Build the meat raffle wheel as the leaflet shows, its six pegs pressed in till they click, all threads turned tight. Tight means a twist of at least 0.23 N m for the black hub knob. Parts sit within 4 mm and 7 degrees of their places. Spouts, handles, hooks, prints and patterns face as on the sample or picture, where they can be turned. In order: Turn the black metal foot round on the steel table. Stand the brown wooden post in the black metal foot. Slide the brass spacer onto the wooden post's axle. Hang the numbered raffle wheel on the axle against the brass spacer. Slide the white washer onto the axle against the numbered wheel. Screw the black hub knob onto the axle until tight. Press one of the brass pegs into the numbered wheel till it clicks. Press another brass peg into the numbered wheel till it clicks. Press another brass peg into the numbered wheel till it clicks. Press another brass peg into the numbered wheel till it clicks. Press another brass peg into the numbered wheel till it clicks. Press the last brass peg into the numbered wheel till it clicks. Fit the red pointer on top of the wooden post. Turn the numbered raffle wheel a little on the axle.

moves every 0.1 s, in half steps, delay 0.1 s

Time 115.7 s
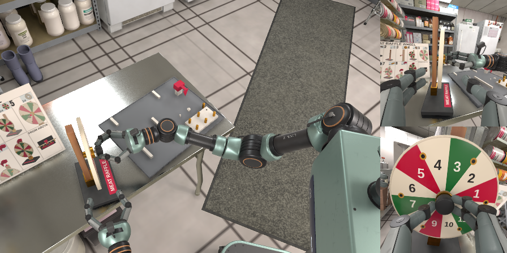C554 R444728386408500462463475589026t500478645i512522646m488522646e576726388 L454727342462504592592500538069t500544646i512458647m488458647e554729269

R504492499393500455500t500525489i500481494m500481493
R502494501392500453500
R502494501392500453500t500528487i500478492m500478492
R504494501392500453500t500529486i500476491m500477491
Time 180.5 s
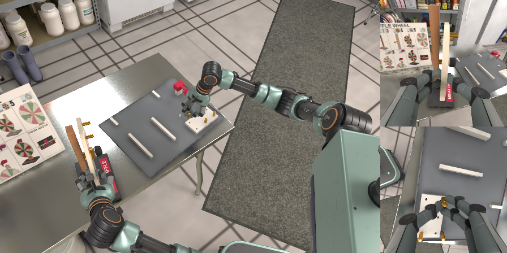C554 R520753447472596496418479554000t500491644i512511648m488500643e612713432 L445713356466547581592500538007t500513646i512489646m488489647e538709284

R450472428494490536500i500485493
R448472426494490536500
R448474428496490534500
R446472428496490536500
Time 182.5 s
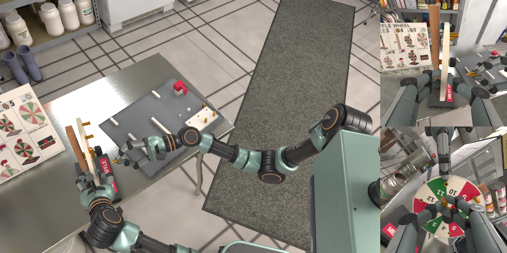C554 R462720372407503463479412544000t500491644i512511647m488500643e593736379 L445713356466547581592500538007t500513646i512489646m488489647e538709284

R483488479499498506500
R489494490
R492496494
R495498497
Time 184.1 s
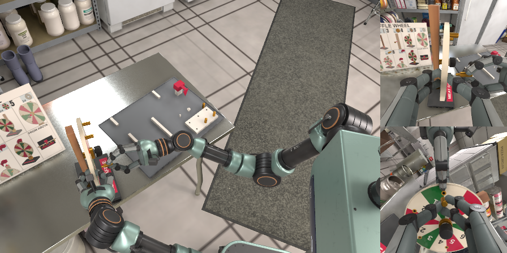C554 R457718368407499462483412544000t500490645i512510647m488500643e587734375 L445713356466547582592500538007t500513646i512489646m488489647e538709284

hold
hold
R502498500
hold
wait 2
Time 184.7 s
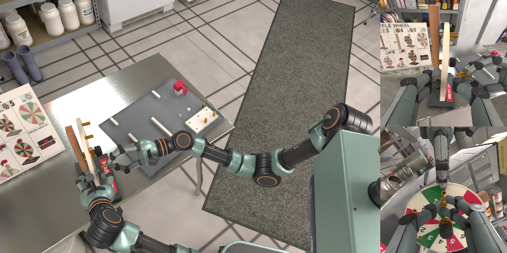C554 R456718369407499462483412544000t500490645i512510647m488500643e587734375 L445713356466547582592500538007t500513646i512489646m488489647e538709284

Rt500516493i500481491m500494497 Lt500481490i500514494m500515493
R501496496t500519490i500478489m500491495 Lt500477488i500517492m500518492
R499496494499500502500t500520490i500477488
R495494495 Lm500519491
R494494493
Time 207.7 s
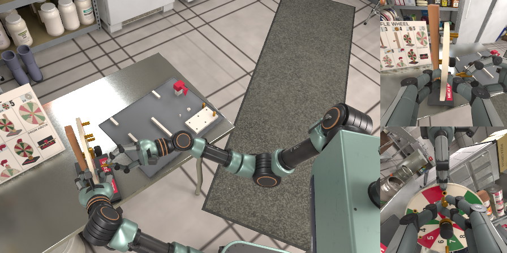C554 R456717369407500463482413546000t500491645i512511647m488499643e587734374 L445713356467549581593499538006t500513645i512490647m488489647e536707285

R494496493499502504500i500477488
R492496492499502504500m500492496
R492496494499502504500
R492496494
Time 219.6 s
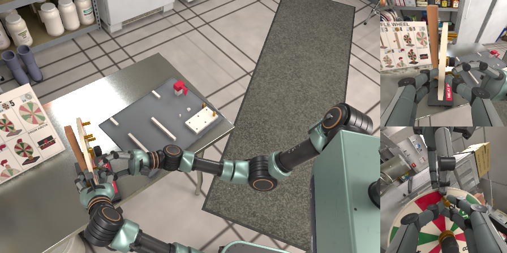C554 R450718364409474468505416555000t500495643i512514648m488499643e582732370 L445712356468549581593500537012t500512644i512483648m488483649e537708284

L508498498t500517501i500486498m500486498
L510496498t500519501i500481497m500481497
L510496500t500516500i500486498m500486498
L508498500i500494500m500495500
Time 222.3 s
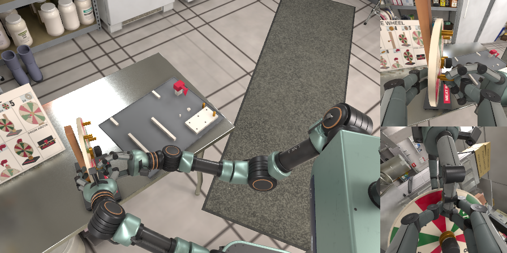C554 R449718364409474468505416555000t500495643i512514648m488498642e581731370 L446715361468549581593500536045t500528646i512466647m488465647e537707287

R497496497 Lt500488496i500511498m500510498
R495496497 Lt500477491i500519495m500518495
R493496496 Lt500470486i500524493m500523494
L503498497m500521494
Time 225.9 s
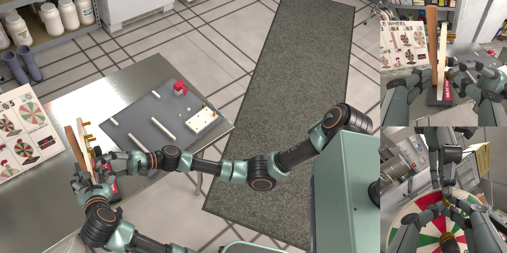C554 R448718364409474468504416555000t500494644i512514648m488500644e581731370 L445712356471549582594498534041t500529645i512471646m488471646e535706284

Li500499501
Rm500500499
Lt500496500i500503500m500504500
R502496500496500499500 L501498498t500489500i500511500m500511500
R502492501491500498500 L500498498498500500500t500497499i500503499m500503499
R501486506486500495500 L500498498499500502500t500498500i500502500m500502500
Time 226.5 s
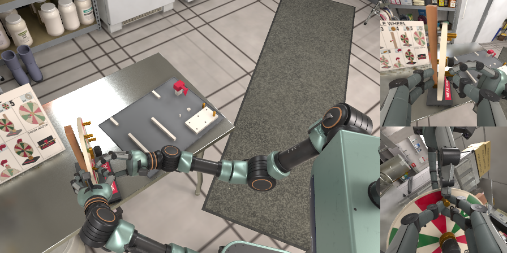C554 R448718364409474469504417556000t500494644i512514648m488501644e581731369 L445712356471550582594498534031t500524645i512476647m488477647e535705284

R498480509480500492500 L500498500499500502500t500499500i500501500m500501500
R496476511471500488500 Lt500495500i500504500m500504500
R495474514466500487500 L500496500499498502500t500498500i500503500m500503500
R496474517466500487500 Li500501500m500501500
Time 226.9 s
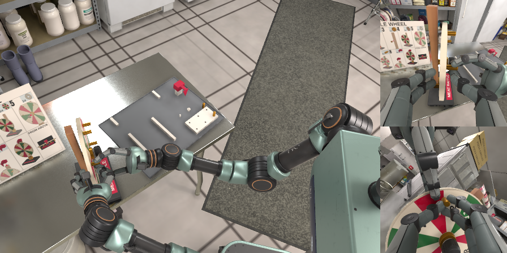C554 R447714366407475473499428569000t500494644i512514648m488501644e581731369 L444712356470550581594499535026t500522645i512478646m488479646e534705284

R496474519466500487500 Lt500497499i500502499m500503499
R494476520466500485500 Lt500498500i500503500m500502500
R492478520464500486500 Li500501500
R493480522464500486500 Lt500496499i500504499m500503499
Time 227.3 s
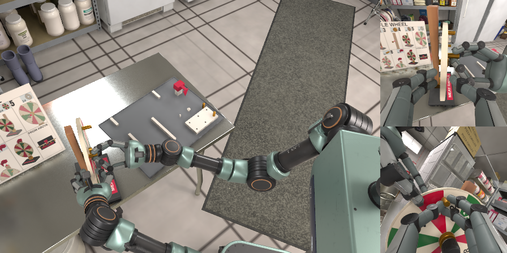C554 R446710370405478478494444583000t500494644i512514648m488501644e580731369 L444712356469550581594500535022t500520645i512480646m488481646e535705284

R493482522464500488500 Lt500500501i500500501m500501500
R493484524464500486500 Lt500497500i500502500m500502500
R491486525464500486500 Lt500501500i500499500m500499500
R491488525466500485500 Lt500501500i500501500m500499500
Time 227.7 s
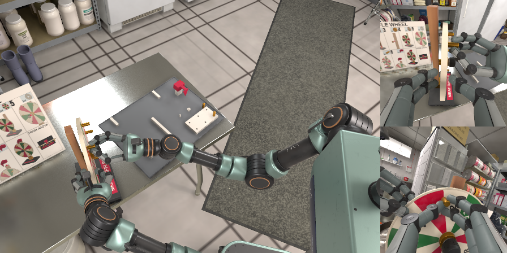C554 R444706375403482484489470595000t500494644i512514648m488501644e579730370 L444712356469550581594500535018t500518645i512482646m488483646e535705284

R491488525466500485500 Li500500501
R493492524468500487500 Lm500499501
R494494520473500490500
R497496513480500492500
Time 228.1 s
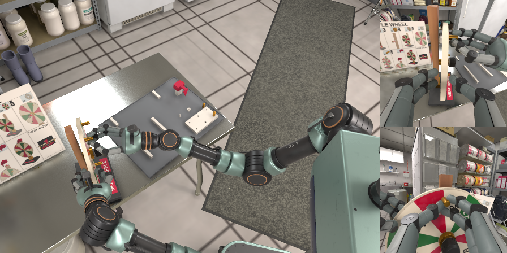C554 R442705381402487487488493599000t500494644i512514648m488501644e577728373 L444712356469550581594500535020t500519645i512482647m488481646e535705284

R499496506486500495500
R500496502
hold
hold
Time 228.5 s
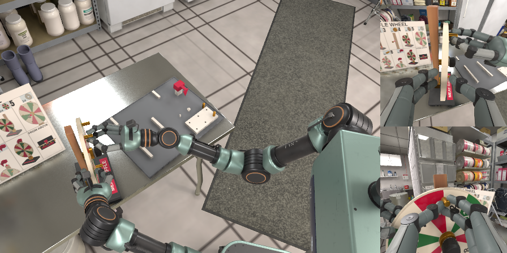C554 R441705382401489488488501599000t500494644i512514648m488501644e576728374 L444712356469550581594500535020t500519645i512482647m488481647e535705284

hold
R504498499t500503498i500495498 Lt500496501i500506500m500506500
Rt500501500i500499500
R504498501t500499500i500501500m500502500 L503498497502500500500t500496500i500507499m500506499
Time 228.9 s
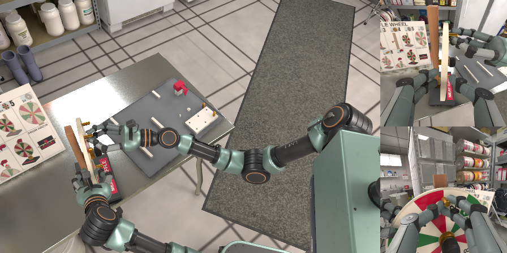C554 R441705382401489488488501599000t500493644i512515648m488501643e576728374 L444712356469550581594500535017t500517646i512484647m488483647e535705284

R507498503t500497500i500503500m500503500 L503500497t500494500i500507500m500506500
R514498507t500496500i500504499m500505500 Lt500494500i500506500m500505500
R523496511t500491501i500506499m500512502 Lt500499500i500501500m500505500
R536500520501500496500t500490501i500504499m500514503 Lt500496498i500504498m500503499
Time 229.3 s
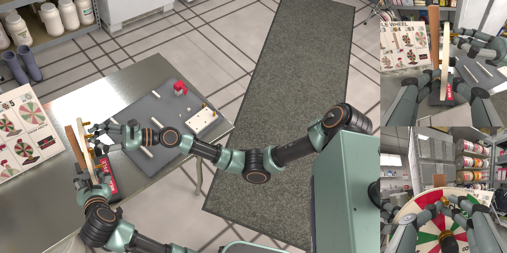C554 R443705383401489488488501599004t500490644i512518648m488504643e577728375 L444712356469550581594500535009t500514647i512489648m488488647e535706284

R549506532504498491500i500502499m500512503 L504500501502498501500t500490495i500508496m500506497
R558516546509494486500t500495500i500499499m500508501 Lt500485493i500511495m500509495
R564524555513490478500m500505501
R567530564516488472500
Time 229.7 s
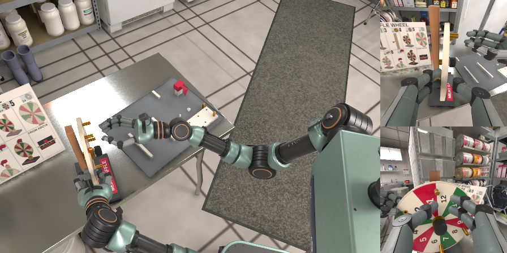C554 R453708391401498485485498599021t500481645i512520647m488517646e584732381 L444713356468548582593500536007t500514646i512490647m488489646e536707284

R569534568517488469500
R570536570517488467500
R570536570517488467500
R570534570519488467500
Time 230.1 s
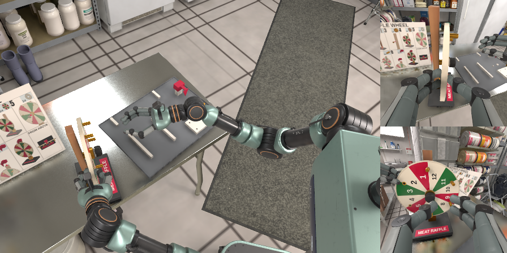C554 R465715403404519479477492597022t500480645i512520647m488519647e595731400 L444713356468549582593500536007t500513646i512490647m488489646e536706284

R570536570519488467500
R567536566517488467500
R567536568517488467500
R567534568519488467500
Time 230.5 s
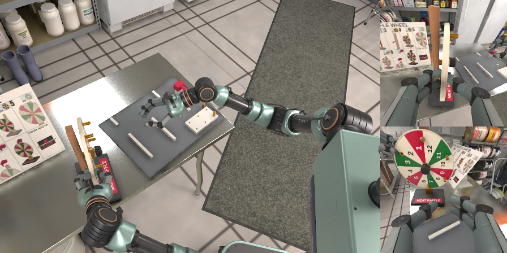C554 R481724419415546474465487593022t500480645i512520647m488519647e605724419 L444713356468549582593500536007t500513646i512490647m488489646e536706284

R569536568519488467500
R569538568519488467500
R569538568519488467500
R567536568519488467500
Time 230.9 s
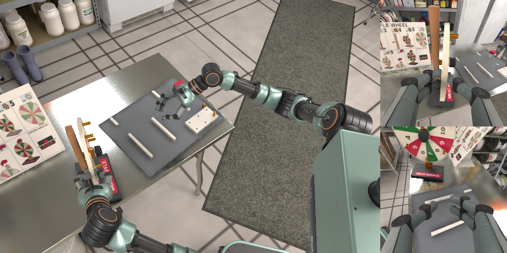C554 R496733433430567475454485587022t500480645i512520647m488519647e612714431 L444713356468549582593500536007t500513645i512490647m488489646e536706284

R567536566519488467500
R567536566518488465500
R567536566518488465500
R567536566519488467500
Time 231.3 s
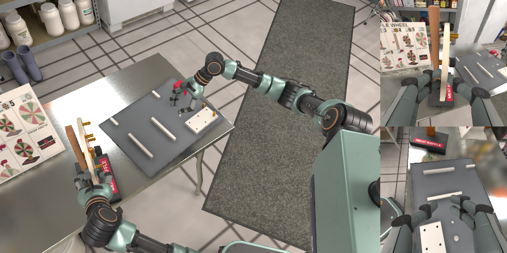C554 R510741447451585479443487581022t500480645i512520647m488519647e614707437 L444713356468549582593500536007t500513645i512490647m488489646e536706284

R567538566519488467500
R569538566519488467500
R567538564519488467500
R567538566519488467500
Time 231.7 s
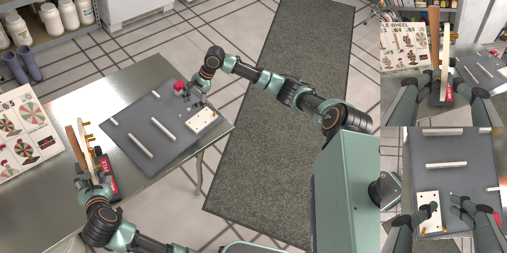C554 R524750461474596488433491574022t500480645i512520647m488519647e613705438 L444713356468549582593500536007t500513645i512490647m488489646e535706284

R564538561517490469500
R558544554516490472500
R545548541513492478500
R529548526509496486500
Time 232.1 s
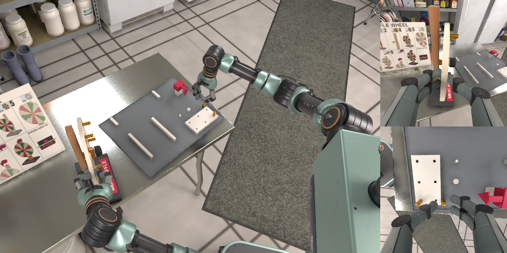C554 R537759474495600497427498568022t500480645i512520647m488519647e610706437 L444713356468549581593500536007t500513645i512490647m488489646e535706284

R517546512506498492500
R507538504
R504530499
R501518498500500500500
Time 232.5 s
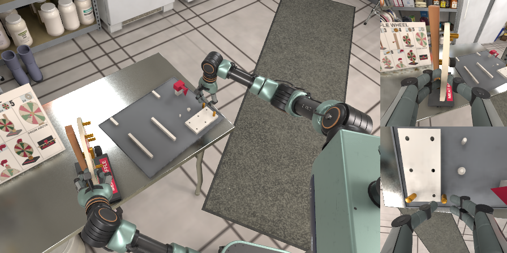C554 R540768477500600500426500567022t500480645i512520647m488519647e608709435 L444713356468549581593500536007t500513645i512490647m488489646e536706284

R501510498
hold
hold
hold
hold
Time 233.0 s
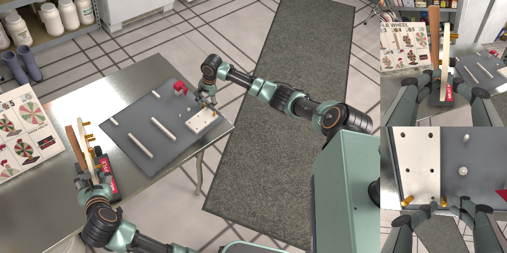C554 R540770477500600500426500567022t500480645i512520647m488519647e607710434 L444713356468549582593500536007t500513645i512490647m488489646e536706284

Rt500503501i500495500m500496500
R502496500t500504501i500494500m500495500
Rt500504500m500495500
R501496498502500500500t500506500i500494500m500495500
Rt500506500i500494500m500495500
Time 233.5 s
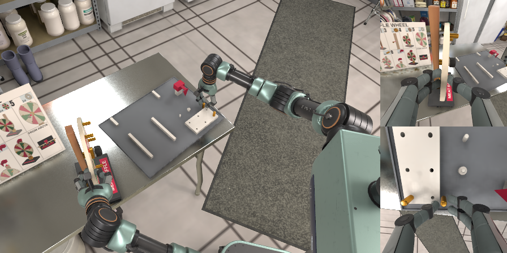C554 R540770477500600500426500567013t500484646i512515647m488515647e607710434 L444713356468549582593500536007t500513645i512490647m488489646e536706284

Rt500505500i500494500m500495500
Rt500506500i500497500m500495500
Rt500500499i500499499m500495500
Rm500494500
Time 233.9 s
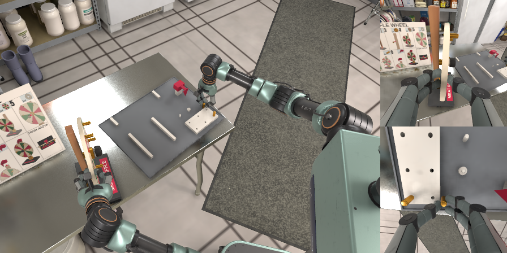C554 R540770477500600501426500567004t500489646i512512648m488509647e607710434 L444713356468549582593500536007t500513645i512490647m488489646e536706284

Rt500506497i500493497m500497498
R503496497t500512496i500490497m500495497
R503492497t500515494i500487496m500493496
R501482498i500486495m500495497
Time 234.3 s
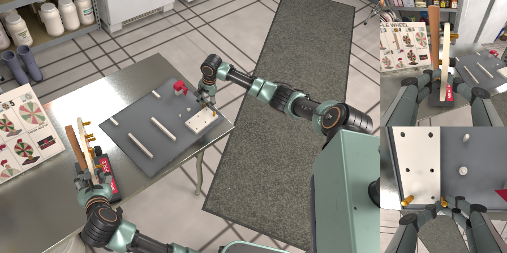C554 R540770477500600501426500567000t500491645i512512648m488503645e607710434 L444713356468549582593500536007t500513645i512490647m488489646e536706284

R499474496t500510495i500484493
R496462491499500504500t500510496i500483493
R490454482498498509500
R477452464499496515500
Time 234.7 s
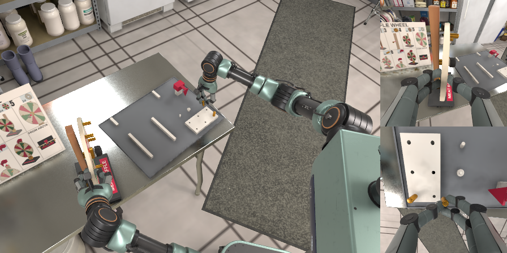C554 R539765476499600500426499567000t500492645i512512648m488501643e608709435 L444713356468549582593500536007t500513645i512490647m488489646e536706284

R464452445497494523500
R454456427497490531500
R446460418496490536500
R441464413496488536500
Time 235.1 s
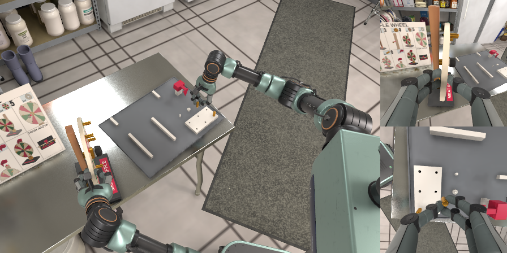C554 R530756465481598499423486563000t500492645i512512648m488501643e615707437 L444713356469549582593500536007t500513645i512490647m488489646e536706284

R441464413496488536500
R443466415497488538500
R443466417497490538500
R443468417498488535500
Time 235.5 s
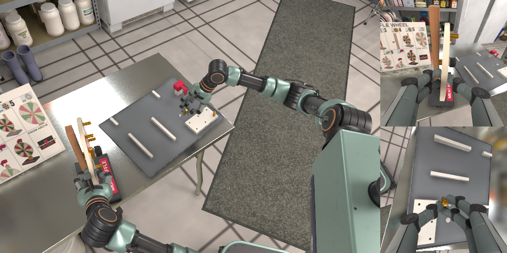C554 R517749448457590495424468557000t500492645i512512648m488501643e619708437 L444713356468549582593500536007t500513645i512490647m488489646e535706284

R443468417498488535500
R444468419498488535500
R443468417499488537500
R446470418498488535500
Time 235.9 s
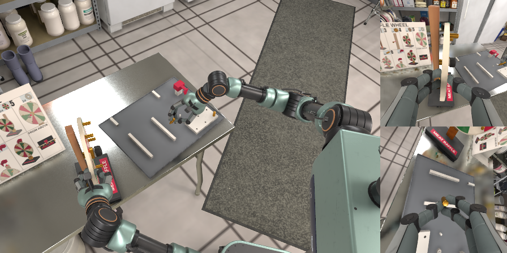C554 R505743431437577489430450551000t500492645i512512648m488501643e619714431 L444713356468549581593500536007t500513645i512490647m488489646e535706284

R446470418498488535500
R446468418498490535500
R446468418498490535500
R445468416498488535500
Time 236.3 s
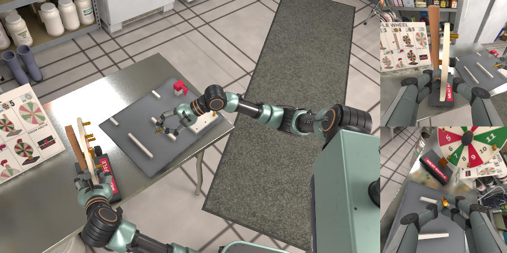C554 R492736415421559483441434547000t500492645i512512648m488501643e615725420 L444713356468549581593500536007t500513645i512490647m488489646e536706284

R443468417498488533500
R445468416498488533500
R445466414496488536500
R445466414494490536500
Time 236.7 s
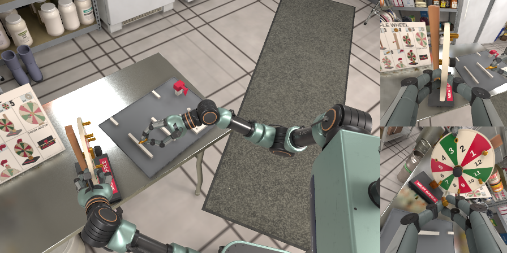C554 R480730398411538475455422543000t500492645i512512648m488501643e607733403 L444713356468549581593500536007t500513645i512490647m488489646e536706284

R445464414494490534500t500509496i500483492
R442462413494490534500
R445464416494492534500
R450468426495494530500
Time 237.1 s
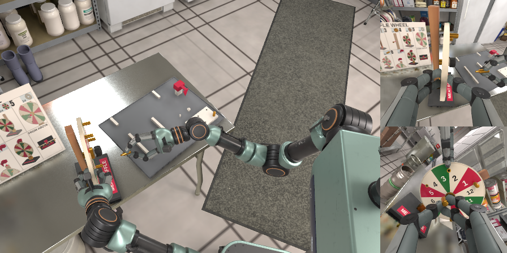C554 R468722380406515468472415544000t500492645i512512648m488501643e598737386 L444713356468549582593500536007t500513645i512490647m488489646e536706284

R457474440495494524500
R468482460497496515500
R478490476
R487494489500498502500
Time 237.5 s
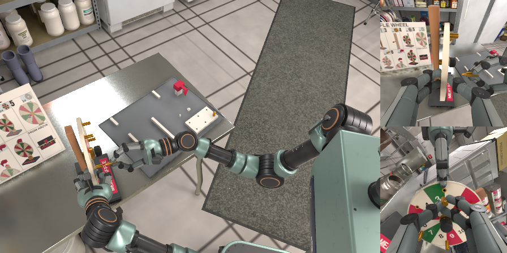C554 R459718369406500465483413546000t500492645i512512648m488501643e590736374 L444713356468549582593500536007t500513645i512490647m488489646e536706284

R492496494
R495498497
R497498497
hold
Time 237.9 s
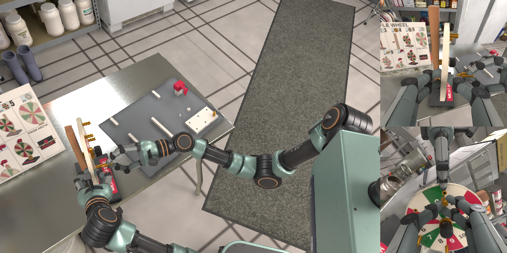C554 R457717368407500464483413546000t500492645i512512648m488501643e588734373 L444713356468549582593500536007t500513645i512490647m488489646e536707284

R500498498
hold
hold
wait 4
R501498498499500502500t500515493i500478489m500493497 Lt500481491i500516493m500513494
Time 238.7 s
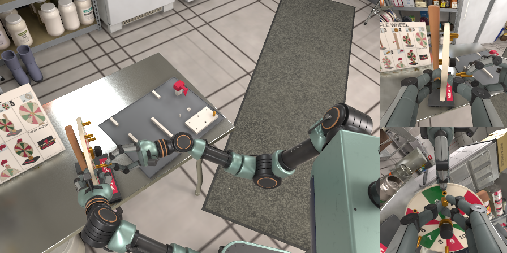C554 R456717368407500464483413546000t500492645i512512648m488501643e587734373 L444713356468549582593500536007t500513645i512490647m488489646e536706284

R500498498t500518490i500475487m500490495 Lt500478489i500519491m500516493
R497498497497500507500t500519490 Lt500477488
R495496495496498509500i500475487 Lm500517492
R492496494496498509500
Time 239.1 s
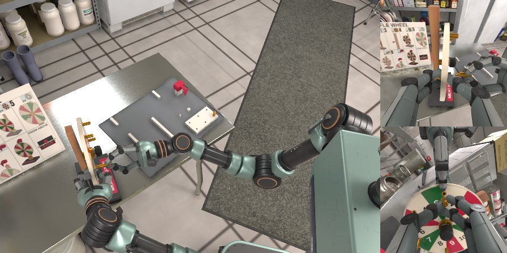C554 R455717368407496464486413547000t500492645i512512647m488499643e587734373 L444713356468549582593500536006t500513645i512490647m488489646e536706284

R492496494496498509500
R492496494498500509500
R493498496499500504500
R493498496
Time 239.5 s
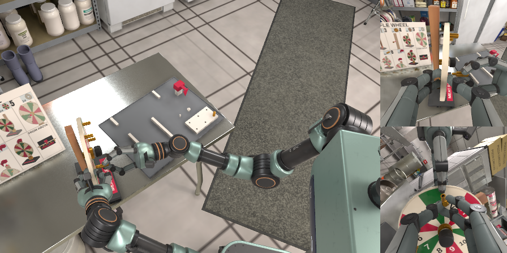C554 R453717367408490463490413549000t500492645i512512647m488499643e585733373 L444713356468549582593500536006t500513645i512490647m488489646e536706284

R495496495
R495496495
R495496495
R495498495
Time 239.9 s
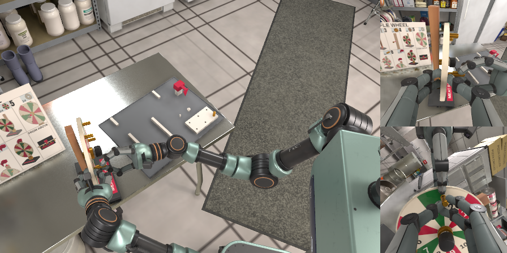C554 R452717366408490463490413549000t500492645i512512647m488499643e584733373 L444713356468549582593500536006t500513645i512490647m488489646e536707284

R495498497 L504498499
R495498497 L506498501
R495498497 L511498502
R495498495 L513498503
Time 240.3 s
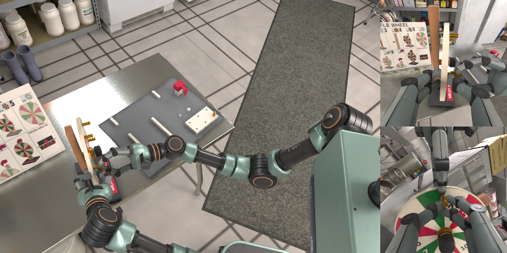C554 R450717366408490463490413549000t500492645i512512647m488499643e583732372 L444713356468549581593500537006t500512645i512489647m488489646e536707284

R494496493 L513498503
R492496494 L514498505t500479489i500521490
R492496494 L514498505
Rt500517491i500474486
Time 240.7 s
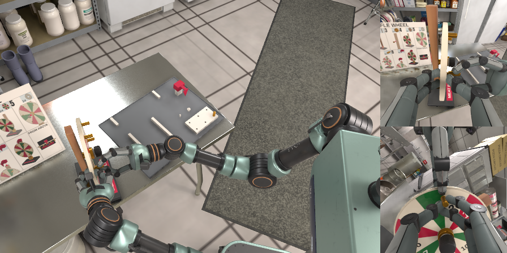C554 R450717366408490463490413549000t500493644i512512647m488499643e582732372 L445713356467549581593500537006t500511645i512488647m488488646e537708284

L511496504
L507496503t500481490i500523489m500520491
L504498501
L504498499
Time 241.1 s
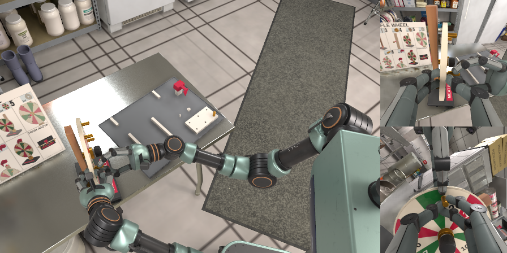C554 R450717365408490463490413549000t500493644i512512647m488499643e582732372 L445713356468549581593500537006t500511645i512488647m488488646e537708284

L504498499
R497496497
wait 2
R499496496 L506496501t500490495i500512495m500510496
Lt500499500i500501500m500501500
R501498496 L508496498t500501500i500499500m500499500
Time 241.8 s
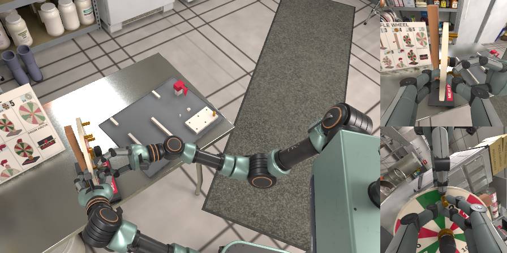C554 R449717365408490463490413549000t500493644i512512647m488499642e582731372 L444713356468549581593500537007t500511645i512488647m488487647e536707284

Lt500503500i500498500m500498500
R503498497 L510496498t500504499i500497499m500497499
R503498497 L510496500500500500500t500508500i500493499m500493499
L510496500t500516501i500484499m500484499
